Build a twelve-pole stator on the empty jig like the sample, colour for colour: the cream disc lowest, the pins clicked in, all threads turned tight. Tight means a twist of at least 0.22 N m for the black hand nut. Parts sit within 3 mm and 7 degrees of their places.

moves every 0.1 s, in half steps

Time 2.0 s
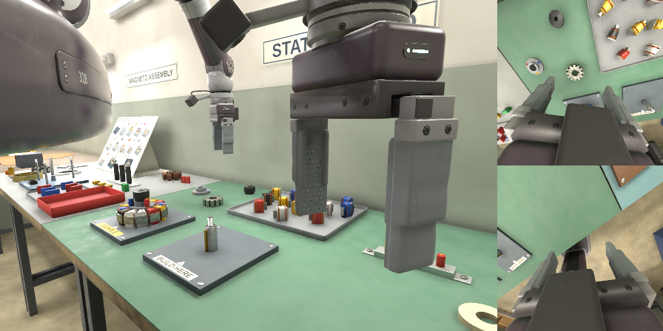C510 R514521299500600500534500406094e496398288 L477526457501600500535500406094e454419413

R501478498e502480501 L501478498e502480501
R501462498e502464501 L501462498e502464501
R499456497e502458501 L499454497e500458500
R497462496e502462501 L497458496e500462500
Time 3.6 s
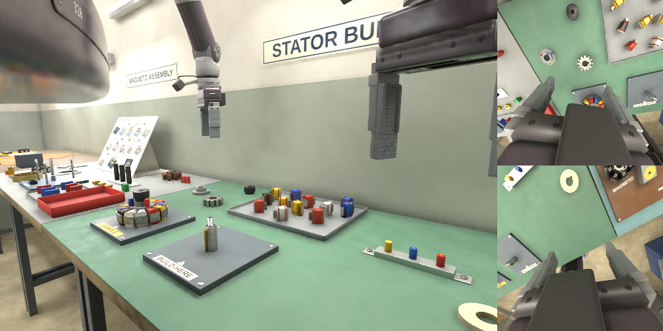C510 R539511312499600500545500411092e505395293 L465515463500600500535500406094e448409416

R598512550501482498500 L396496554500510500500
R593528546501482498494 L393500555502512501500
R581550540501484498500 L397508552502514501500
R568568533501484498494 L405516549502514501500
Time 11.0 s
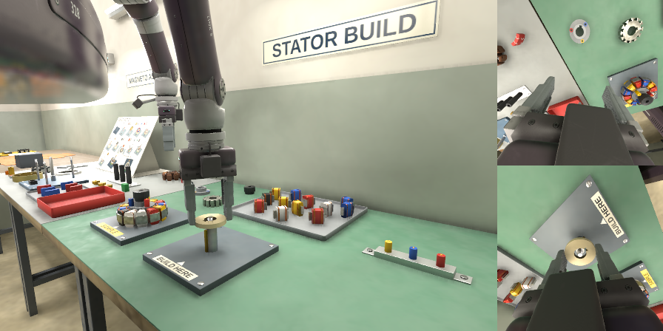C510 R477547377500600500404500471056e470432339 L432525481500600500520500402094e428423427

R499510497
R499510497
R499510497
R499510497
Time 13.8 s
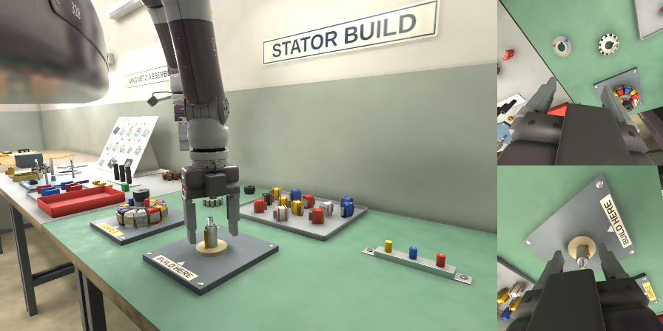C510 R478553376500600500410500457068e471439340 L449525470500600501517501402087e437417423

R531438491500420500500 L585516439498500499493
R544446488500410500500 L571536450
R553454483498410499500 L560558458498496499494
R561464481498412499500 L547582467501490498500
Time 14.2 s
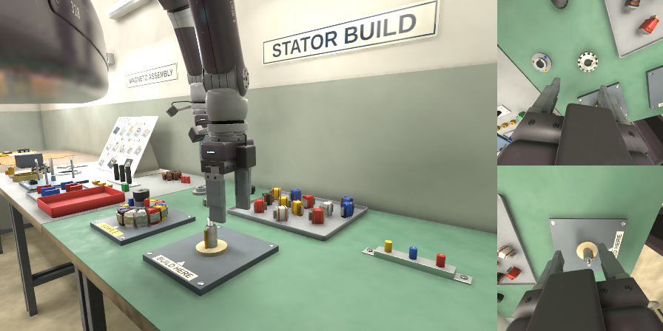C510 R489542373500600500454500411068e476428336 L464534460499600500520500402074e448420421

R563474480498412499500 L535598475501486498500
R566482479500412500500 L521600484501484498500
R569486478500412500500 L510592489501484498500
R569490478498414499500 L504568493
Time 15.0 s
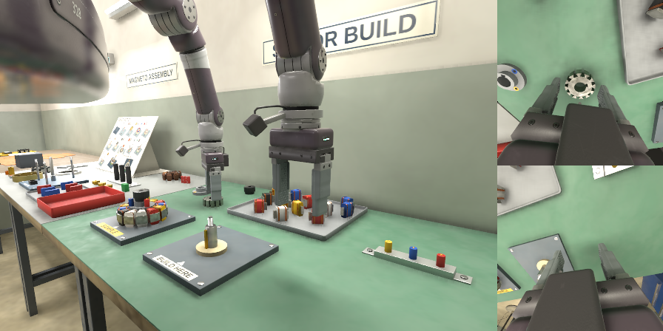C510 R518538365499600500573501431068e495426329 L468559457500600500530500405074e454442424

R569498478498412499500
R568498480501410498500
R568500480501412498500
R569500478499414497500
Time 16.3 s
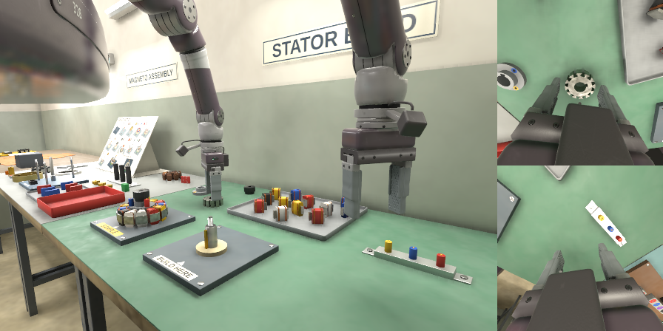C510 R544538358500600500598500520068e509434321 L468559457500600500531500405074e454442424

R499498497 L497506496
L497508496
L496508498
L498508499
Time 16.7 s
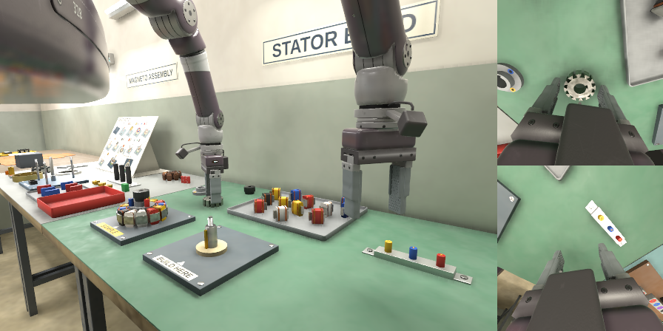C510 R545538358500600500598500520068e509434321 L468561457500600500531500405074e454444424

L499510497
L497508496
hold
L499498497
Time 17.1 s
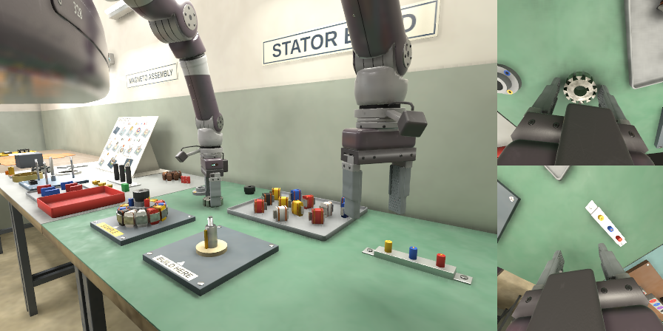C510 R545538358500600500598500520068e509434321 L468563457500600500531500405074e453446424

hold
hold
L499498497500500500474
hold
hold
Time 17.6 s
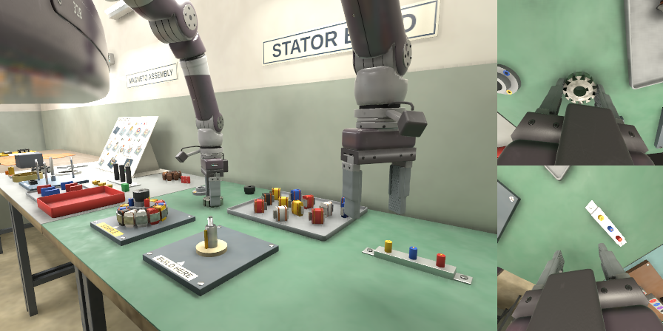C510 R545538358500600500598500520068e509434321 L468563457500600500531500405059e454446424

hold
L498488499503502499500
L499460497503506499500
L500428491500512500500
L502400479499526502500
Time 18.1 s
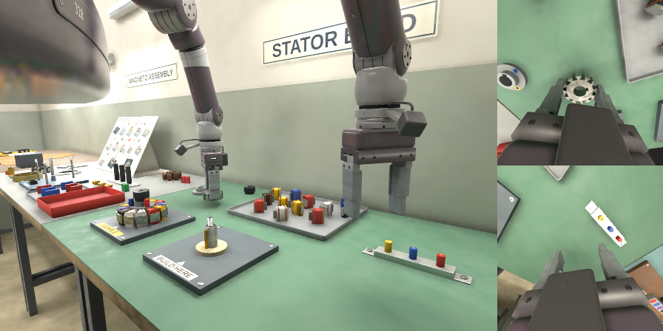C510 R545538358500600500598500520068e509434321 L468556457500600501527501404059e453438423

L501392465499536502500
L504408451498540499500
L507432436498540499500
L508458419497544501500
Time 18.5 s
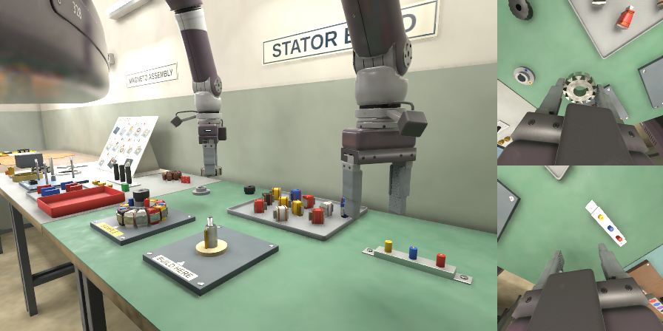C510 R545538358500600500598500520068e509434321 L469538447500600501499501400059e454419416

L511478401497550501500
L511490385498558499500
L512494375500564500500
L511496372499562502500
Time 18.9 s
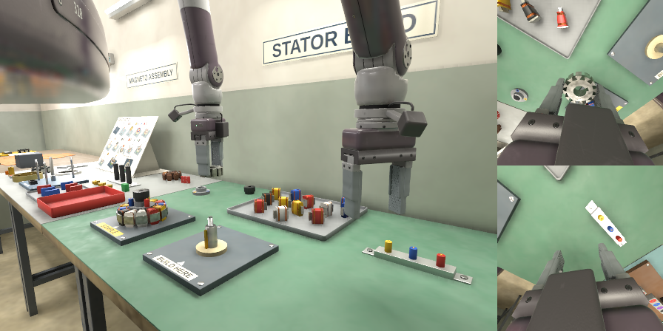C510 R545538358500600500598500520068e509434321 L472535425500600501459501409059e459411406

L514496371497558501500
L515498365498552499500
L512500361498552499500
L510504360499564502500
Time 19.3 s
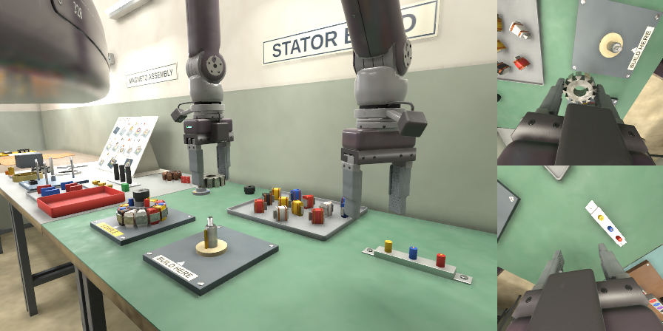C510 R545538358500600500598500520068e509434321 L475535397501600500427501432059e468409391

L508514370499570502500
L507528403500560500500
L505540440498542499500
L501548471498522499500
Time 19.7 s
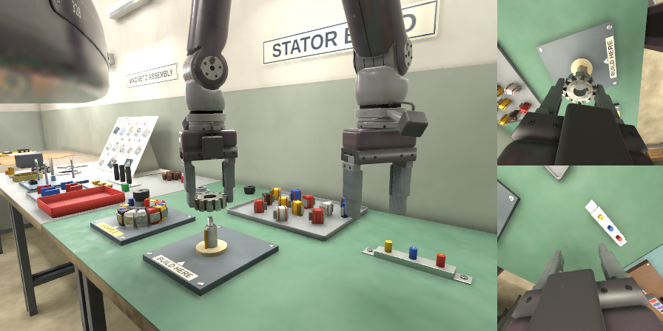C510 R545538358500600500598500520068e509434321 L477541376500600501405500468059e479414377

L497542492
L496522498
hold
L500496496500500500500
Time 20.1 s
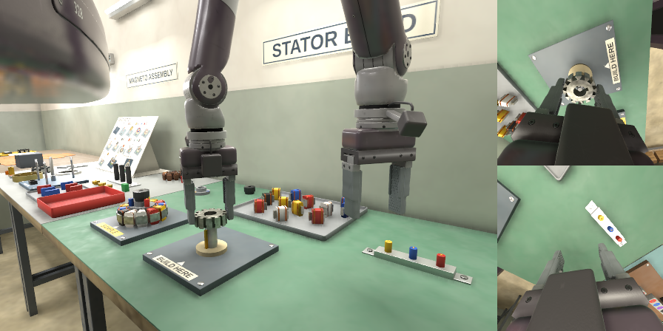C510 R545538358500600500598500520068e509434321 L477548376500600500404500471059e481420377

hold
hold
L498498499
hold
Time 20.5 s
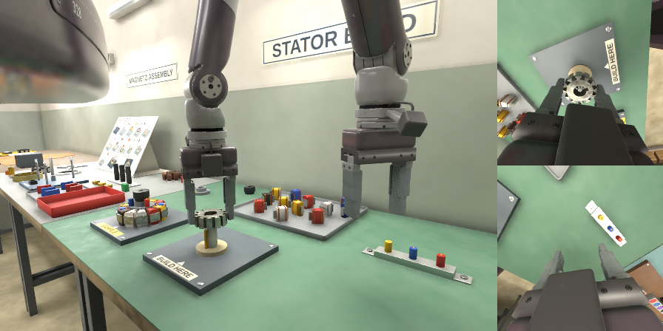C510 R545538358500600500598500520068e509434321 L477547375500600500404500471059e482420377

hold
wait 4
L498498499500498500500
L497502501
L498506499
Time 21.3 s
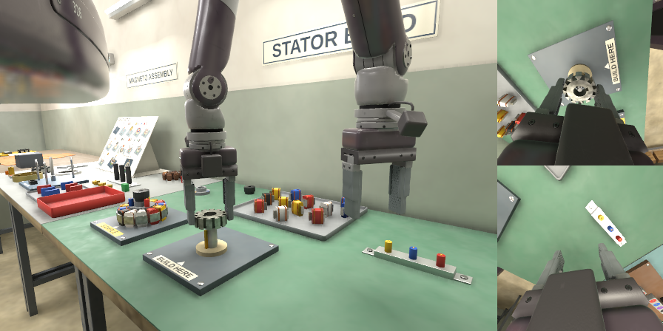C510 R545538358500600500598500520068e509434321 L477548376500600500405500470059e482421378

L499506497
L499508497500500500500
L496508498
L496508498
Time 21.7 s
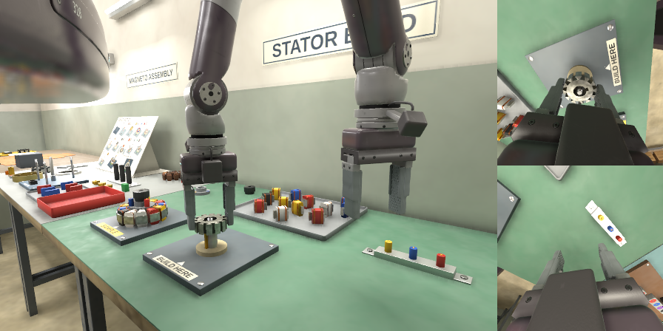C510 R545538358500600500598500520068e509434321 L477551376500600500405500470059e482424378

L499508497
L499508497
L499508497
L499508497
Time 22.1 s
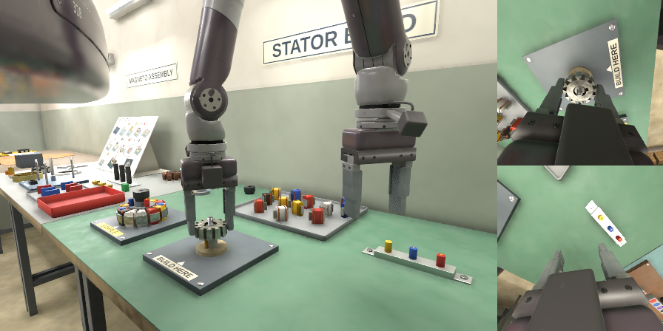C510 R545538358500600500598500520068e509434321 L477553376500600500405500470059e483426378

L499508497
L498508499
L498508499
L499508497
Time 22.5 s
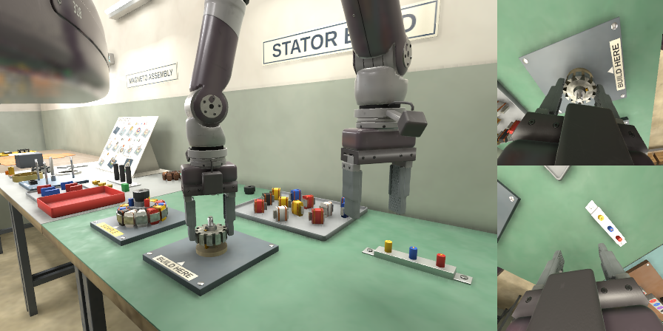C510 R545538358500600500598500520068e509434321 L477556376500600500405500470059e484429379

L499508497
L499508497
L498506499
L498504499
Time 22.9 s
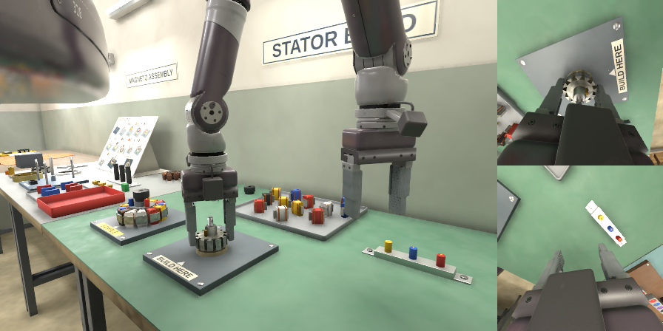C510 R545538358500600500598500520068e509434321 L477558376500600500405500470059e484431379

L499502497
hold
hold
L498498499500500500512
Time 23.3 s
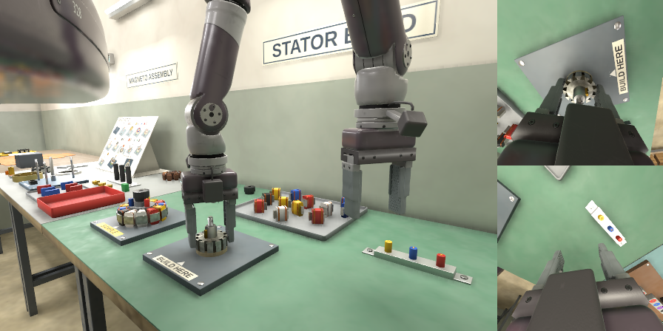C510 R545538358500600500598500520068e509434321 L477559376500600500405500470059e484432379

hold
hold
hold
L499498497
L499478497
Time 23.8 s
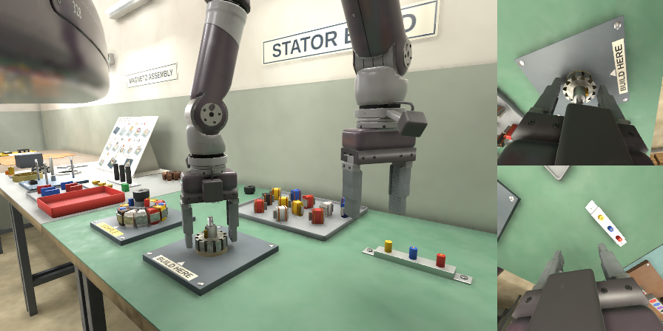C510 R545538358500600500598500520068e509434321 L477558376500600500405500470071e484432379

L499452497
L499432497
L498426499
L498436499
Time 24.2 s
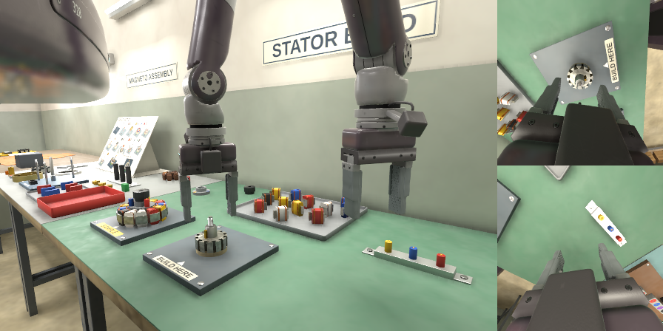C510 R545538358500600500598500520068e509434321 L477544376500600500405500470071e481419377

L499454497
L499476497
hold
hold
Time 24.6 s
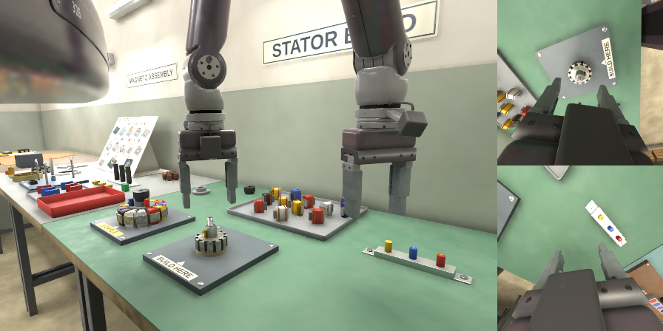C510 R545538358500600500598500520068e509434321 L477540376500600500405500470071e478413376

hold
hold
B501500503
B502499510
B503498520
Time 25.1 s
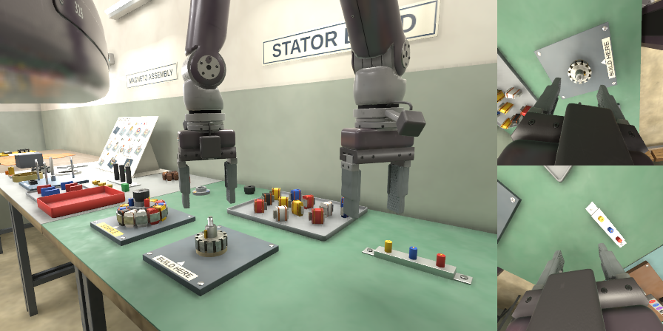C510 R544538359500600500598500521068e510434322 L477540376500600500405500469071e478413377

B504497529
B506497537
B508497545
L498498499 B509496553
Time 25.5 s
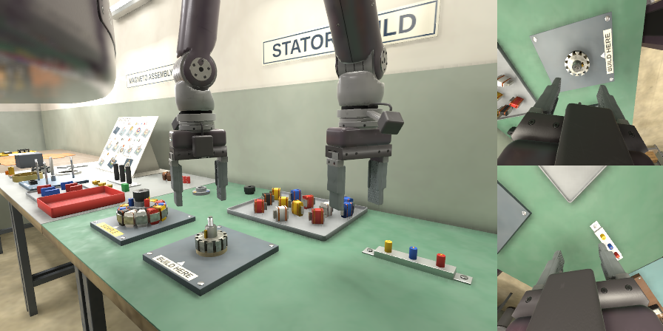C510 R540538371500600500595500532068e510434330 L471540381500600500409500459071e473413382

B510495560
B511494565
B512494570
B513494576
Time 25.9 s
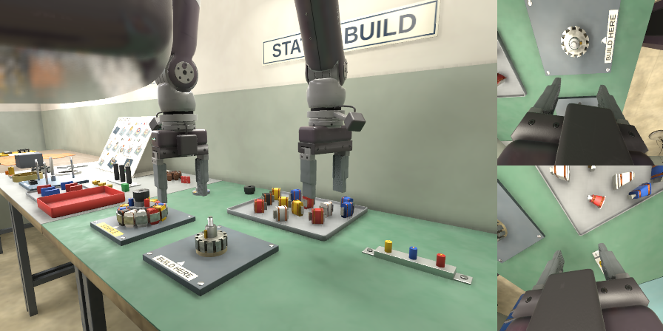C510 R531538391500600500587500549068e508434346 L461540388500600500418500442071e462413389

B513494579
B513494581
B514494583
B514494583
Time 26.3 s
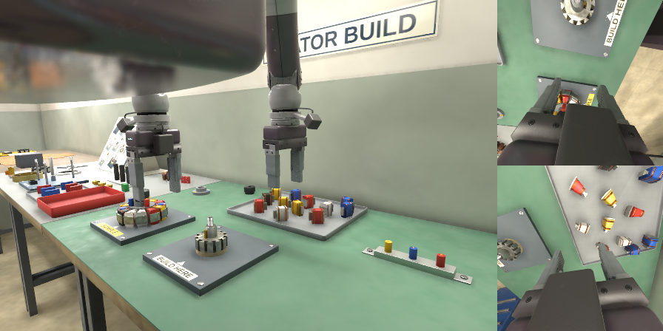C510 R513538413500600500573500569068e502434364 L446540393500600500435500424071e447413395

B514494583
B514494581
B513494578
B512494575
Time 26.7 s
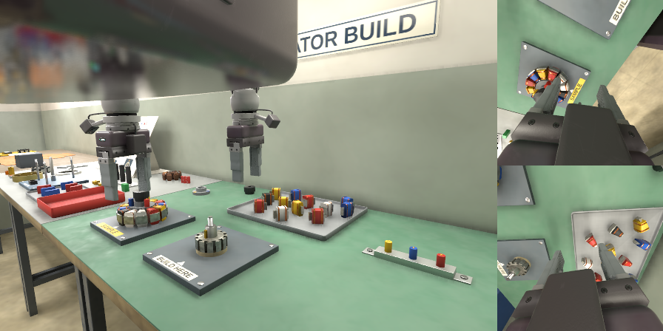C510 R491538431500600500554500584068e492434380 L430540396500600500455500411071e431413397

B512494571
B511495565
B510495559
B509496552
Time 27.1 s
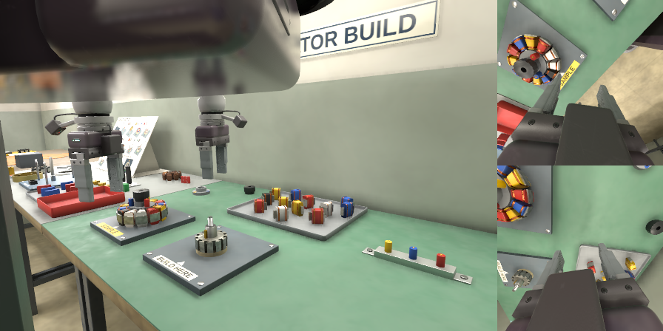C510 R470538441500600500536500593068e481434391 L418540394500600500473500404071e418413396

B508496545
B506497537
B504497528
B503498519
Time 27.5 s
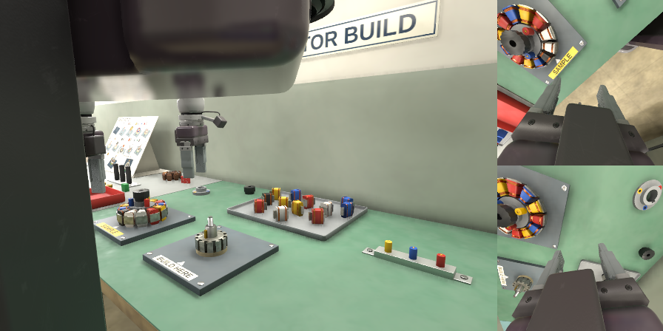C510 R457538445500600500526500597068e474434397 L410540392500600500485500401071e410413394

B502499511
hold
hold
hold
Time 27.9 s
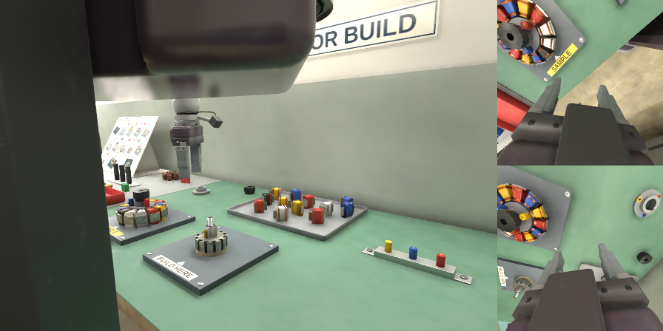C510 R455538445500600500524500597068e473434398 L409540392500600500486500401071e409413393

R530494504500512500500
R560492513500526500500 L504498502
R590494521500552502500 L514496522500502500500
R608496527500576500488 L523494548500504500500
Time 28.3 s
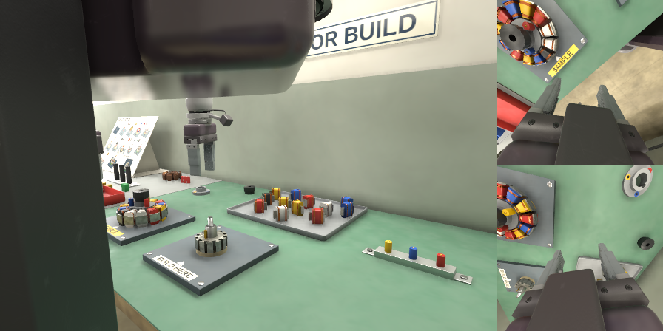C510 R466537448500600500543500590068e479433400 L410540394500600500486500401071e410413394

R618498529500586500500 L537494576500508500500
R618500529500588500486e542506512 L547496599e532508510
R618502529500586500500e536506512 L549496605500474500500e530518512
R616508527500586500494 L551496607500438500500
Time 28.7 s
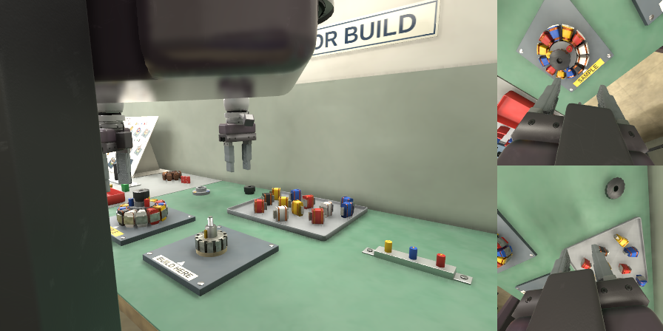C510 R490537455500600500589500547044e494434404 L419539413500600499490499401071e416414396

R612520527500584500500 L551498607502414502500
R600534523500576500500 L549500605502406502500
R578544519502564498500 L547500607502400500500
R554552513502548498500 L547500605502400500500
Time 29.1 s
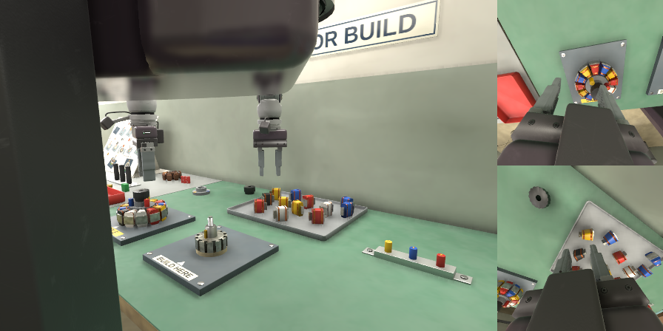C510 R512544460499600500600501492038e507445405 L430539437499600499554500416071e422422402

R528548506500528498500 L545500599502408500500
R510536500 L541502588504418500500
R500518498502502500500 L529504564504448500500
L518504540502480498500
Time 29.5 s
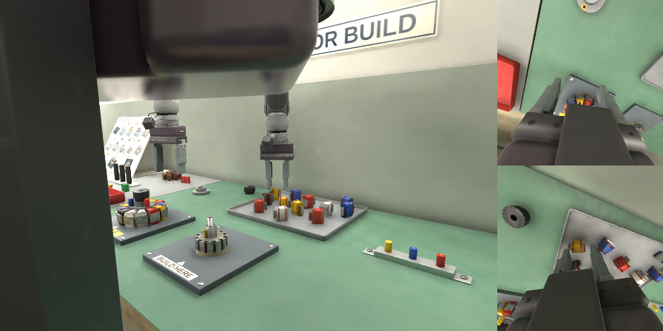C510 R516552462500600500598500479038e509455405 L439540455499600499591500458071e426433407

L508502520502496498500
hold
L498498498
hold
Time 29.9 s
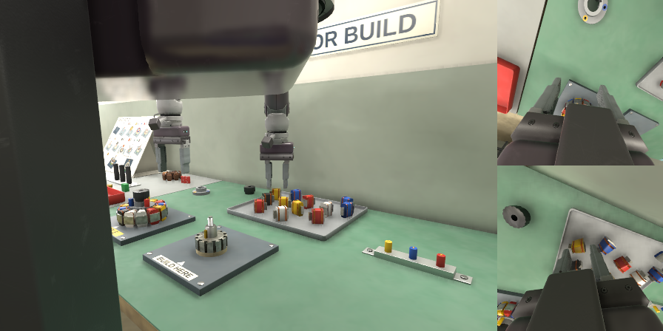C510 R516552461499600500598501479038e509455405 L440540458500600500592500460071e426436408

hold
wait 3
R496498498 L496500498
hold
hold
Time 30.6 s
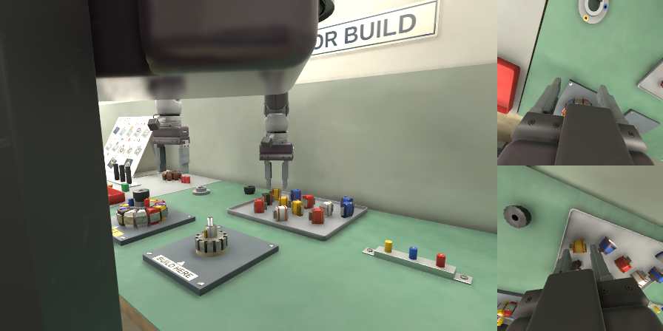C510 R515552462500600500598501479038e509455405 L440540458500600500591500460071e426436408

hold
hold
R498500496
R494504494500502498500
R492508494
